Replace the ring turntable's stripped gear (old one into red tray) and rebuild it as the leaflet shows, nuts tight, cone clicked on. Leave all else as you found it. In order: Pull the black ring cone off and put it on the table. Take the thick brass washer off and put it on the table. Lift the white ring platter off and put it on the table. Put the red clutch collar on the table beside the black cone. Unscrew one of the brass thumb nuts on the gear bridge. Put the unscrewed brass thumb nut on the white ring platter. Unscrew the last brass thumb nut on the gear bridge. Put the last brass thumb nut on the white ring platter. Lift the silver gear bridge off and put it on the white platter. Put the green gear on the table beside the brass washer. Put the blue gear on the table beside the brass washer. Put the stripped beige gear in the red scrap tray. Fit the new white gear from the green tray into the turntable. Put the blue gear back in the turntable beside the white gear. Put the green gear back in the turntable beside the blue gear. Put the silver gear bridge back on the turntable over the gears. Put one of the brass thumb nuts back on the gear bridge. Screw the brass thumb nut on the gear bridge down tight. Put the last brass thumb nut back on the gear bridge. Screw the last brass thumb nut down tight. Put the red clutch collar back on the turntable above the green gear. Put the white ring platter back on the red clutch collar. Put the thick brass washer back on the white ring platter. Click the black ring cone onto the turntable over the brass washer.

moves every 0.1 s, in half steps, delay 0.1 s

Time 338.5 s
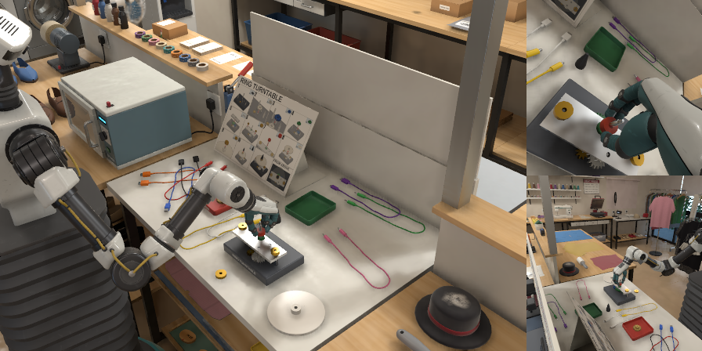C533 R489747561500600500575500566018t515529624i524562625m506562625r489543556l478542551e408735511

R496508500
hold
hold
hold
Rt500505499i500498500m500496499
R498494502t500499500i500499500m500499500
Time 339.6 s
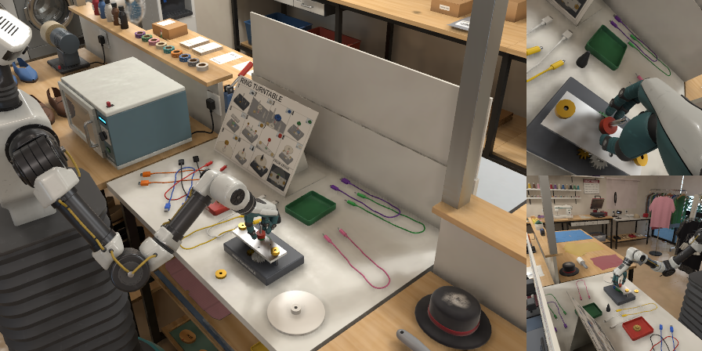C533 R489749561500600500575500566030t515524624i524568626m506568626r490542557l478541552e407735511

Ri500501500r500499506l501499506
R498486502l501499504
R498468500r500499505l501499504
R498450500r500500502
R498438502r500500502
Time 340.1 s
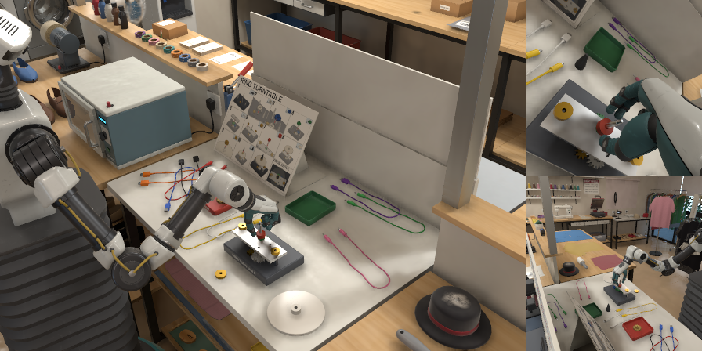C533 R489745561501600500575500566032t515523624i524571626m506571626r490540565l479539559e408734511

R503438488
R512448465
R522464439
R530478418
R534488408
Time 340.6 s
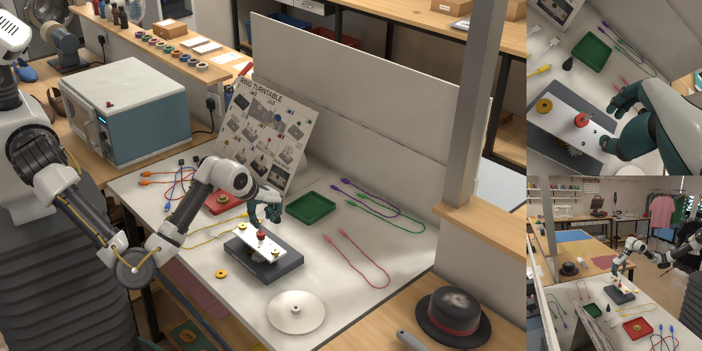C533 R493733549501600499575500566032t515523624i524571626m506571626r490541566l479539559e415722496

R535492406
R535494406
R537500406
R536508408
R536520410
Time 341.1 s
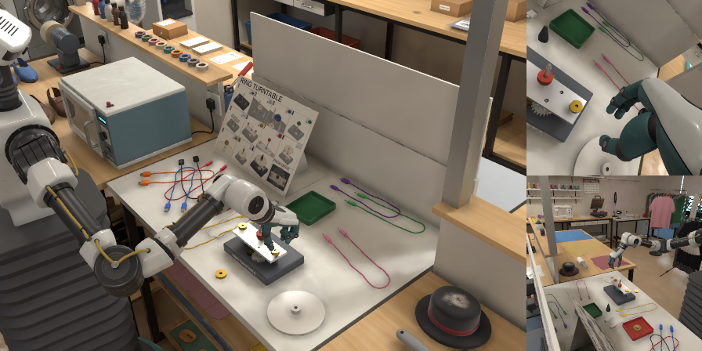C533 R502733527500600500575500566032t515523624i524571626m506571626r490541566l479539559e414705478

R532538418
R527556428
R520572443
R515584461
R508580478
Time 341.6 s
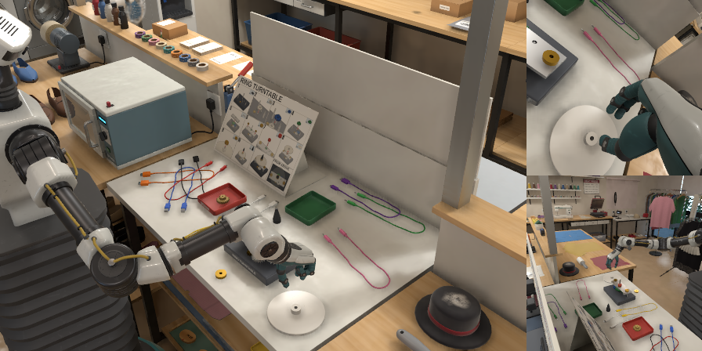C533 R510748508500600500575500566032t515523624i524571626m506571626r490541566l479539559e414702475

R501564492
R498540498
R498516502
R498500502
hold
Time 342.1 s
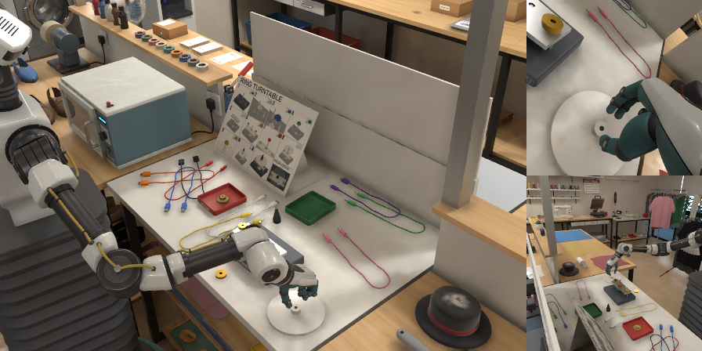C533 R511760506500600500575500566032t515523624i524571626m506571626r490541566l479539559e414710481

hold
R496512502
R496526502500502500500t500505500i500494500m500494500
R496530502
R498522502t500505500i500494500m500494500
R498512502t500504500i500494500m500494500
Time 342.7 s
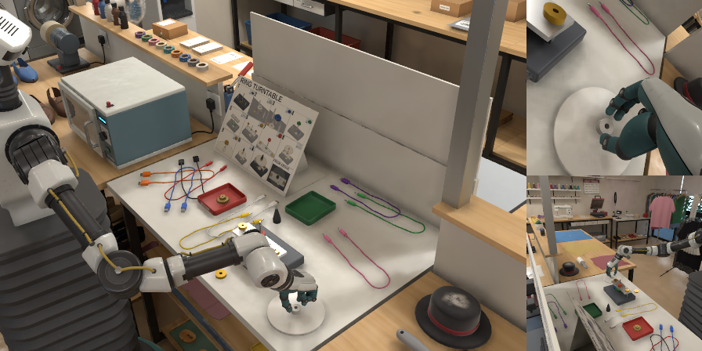C533 R510765506500600500576500566025t515527624i524566626m506566626r490541566l479539559e413712482

R498504502t499499500i500494500m500494500
Rt499500500i500498500m500499500
Rt500509498i499496499m500497498r500500499l500500499
Rt502519494i498494497m500494496r500500497l501500497
Rt502524492i498491496m499491495
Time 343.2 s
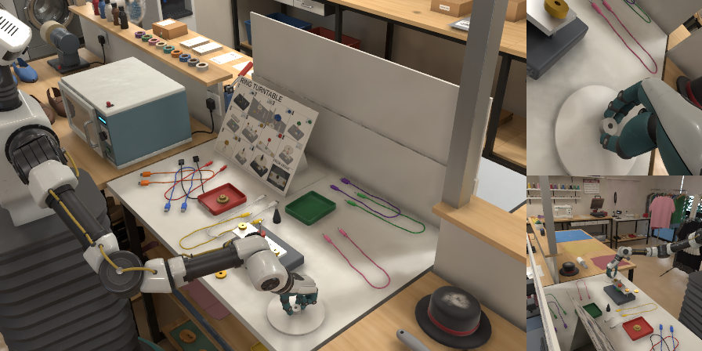C533 R511767506500600500576500566020t515527625i524562626m506562626r490541566l479539559e413713483

Rm499491496r500500497
R498484502i498489496m499490496r500500497l501500497
R498464502t501518495i499491497m500491497
R498436504t501516496i499492498m500492498r500500497
R495410508t501515496r500501497l500500498
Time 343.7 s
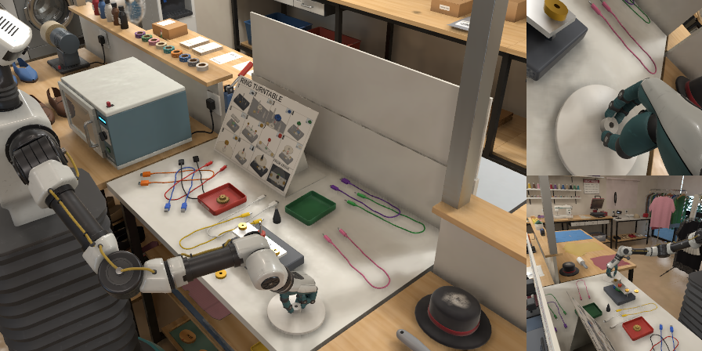C533 R510765506500600500576500566017t515530624i524562625m506562625r490540561l479539555e413712482

R491396517t502517495i498491498m500491497
R486396527t502519494i498490497m500490496r500501497l500501498
R481402541t502521493i498489496m500489495
R476412554r500501498
R471428570m499489495l500501499
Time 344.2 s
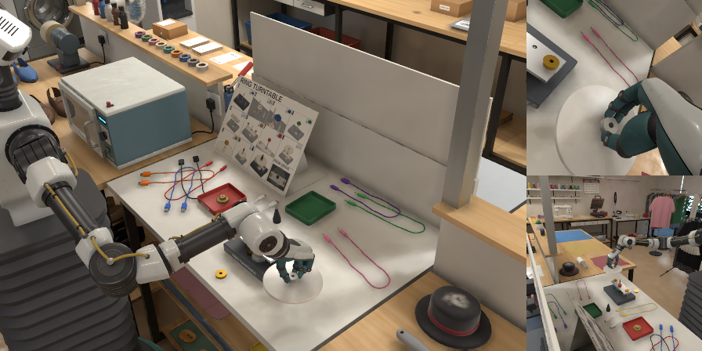C533 R508739512501600499576500565017t515530624i524561625m507562626r490541557l479540552e414698473

R466444584r500501499
R463464594
R461480598
R461490600
R461496600
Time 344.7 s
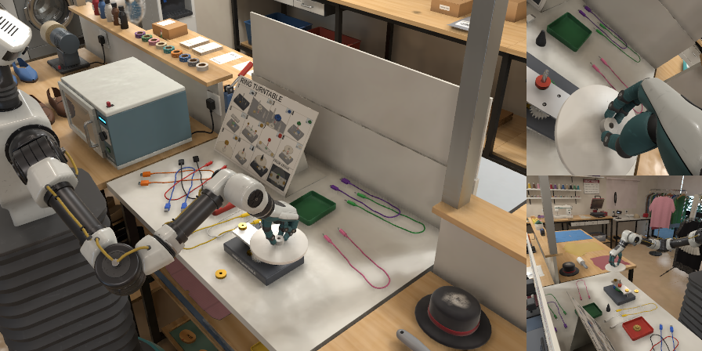C533 R499729535501600500576500565017t515530624i524561625m506562625r490542556l478541551e416710483

R459500599
R459504597
R466508584
R476516558
R486516533
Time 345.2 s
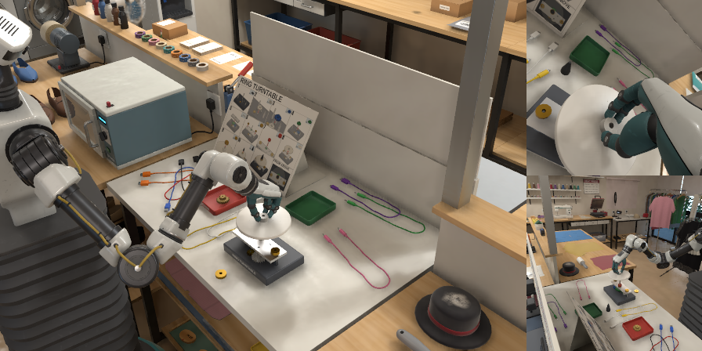C533 R490730558501600500576500565017t515530624i524561625m506562625r490542556l478541551e415728510

R491508511
hold
hold
hold
hold
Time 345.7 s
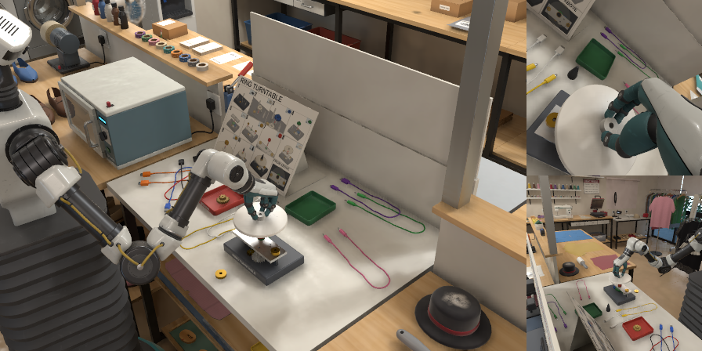C533 R489733561500600500576500565017t515530624i524561625m506562625r490542556l478541551e415730512

R498498504
R496500504
R496502502
R496506502
R498508502
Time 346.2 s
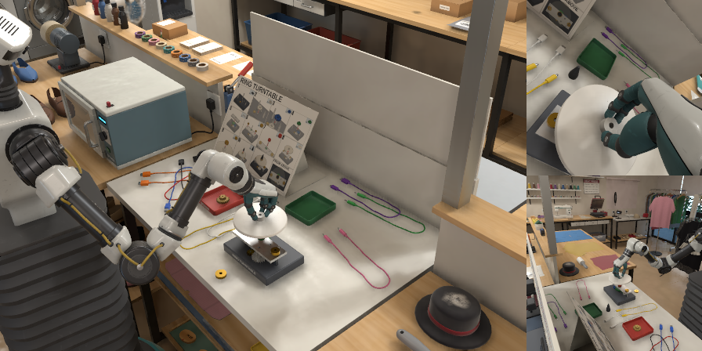C533 R489734561500600500576500565017t515530624i524561625m506562625r490542556l478541551e414730512

R498508502
R498506502
R496506502
R496506500
R496508500
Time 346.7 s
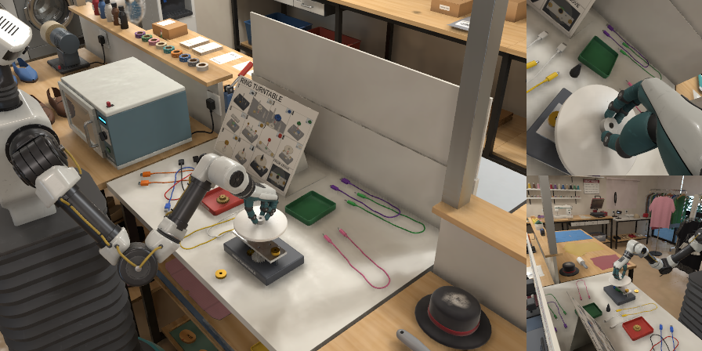C533 R489737561500600500576500565017t515530624i524561625m506562625r490542556l478541551e412732512

R498508502
R498506502
R498506502
R498508502
R498508502
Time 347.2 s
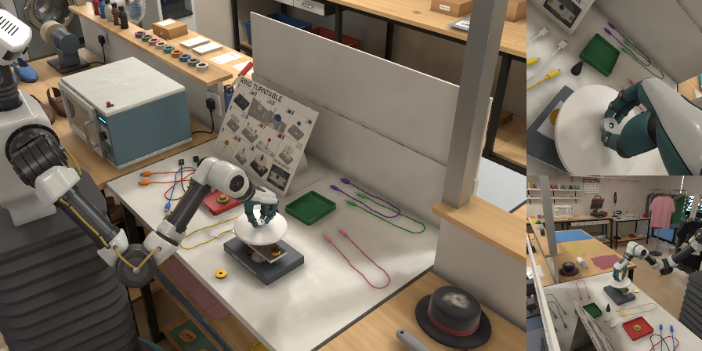C533 R489740561500600500576500565017t515529624i524561625m506562625r490542556l478541551e411732512

R498506500
R498506500
R498508502
R498508502
R498506502t503522492i499491497r499501499l500501500
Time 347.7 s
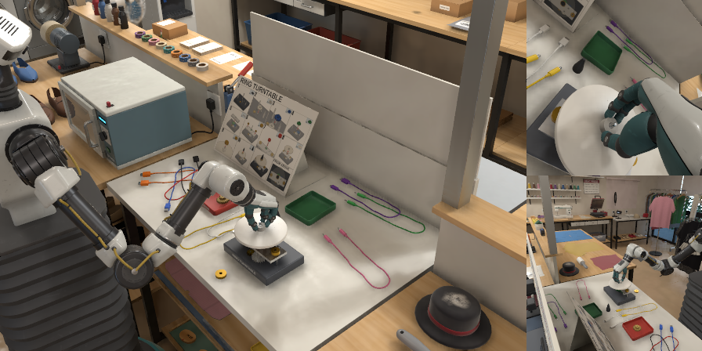C533 R489743561500600500576500565017t515529624i524561625m506562625r490542556l478541551e410734512

R498502502
hold
hold
R498496502t502516495i498493498m500492497
Rt501506499i499498499m500497499
R498494502t500499500i500501500m500501500
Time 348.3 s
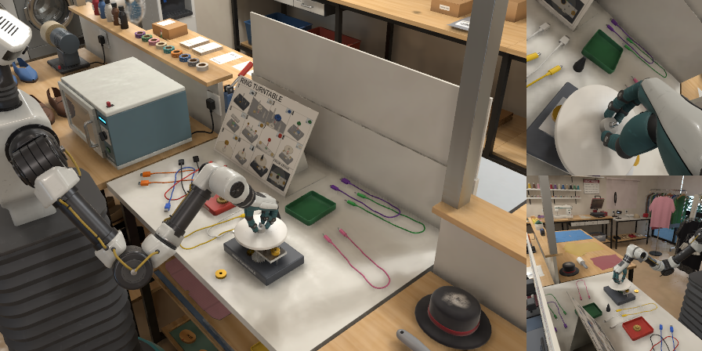C533 R489744561500600500576500565017t515529624i524561625m506562626r489543556l478542551e409734512

R498490502t500497500i501503500m500503500
R498478502t500496500i500505500m500505500
R498466500t500494500i500508500m500508500r500498504l501498503
R498460500t500497500m500506500r500499504l500499503
R498460500m500503500r500498507l501498505
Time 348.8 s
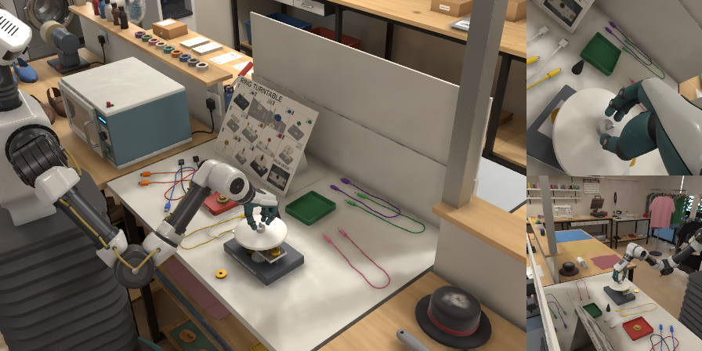C533 R489739561501600500576500565030t515523624i524568625m506569626r490542558l478541552e412732512

R496472502r500500504l500499503
Ri499500500r500500504
Rr500500502l500500502
Rr500500502
Rr500500502
Rt500499500i500502500m500499499
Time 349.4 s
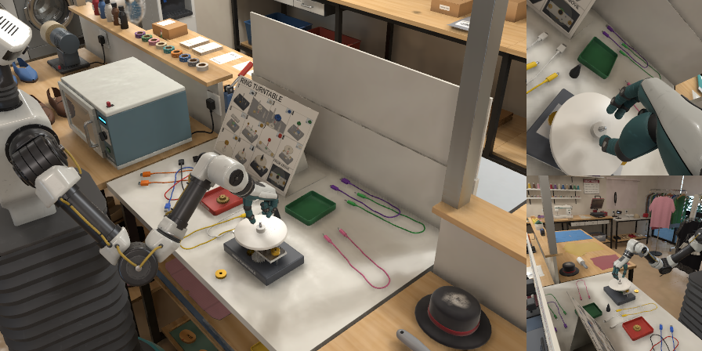C533 R489735561500600500576500565033t515523624i523571625m506571626r490541564l478539558e413731512

Rt500492502i499510502m499491494
Rt500479502i496523502m499480479l501500501
Rt500471499i495529499m500475461r500499500
Rt500474497i494524496m501484459r500499501
Ri495513496m501495475l500500501
